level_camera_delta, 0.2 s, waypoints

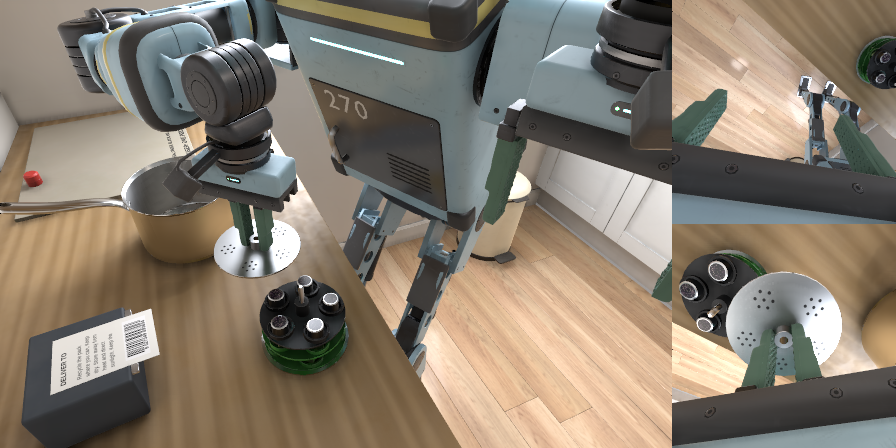R -108 365 413, 0 100 0, -93 0 36, 17. L 172 203 226, 0 100 0, -74 0 67, 110. Base. Camera 506, -1 64 77, 100 1 0

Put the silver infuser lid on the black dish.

R501506499500500500496 L500500500 B500500500
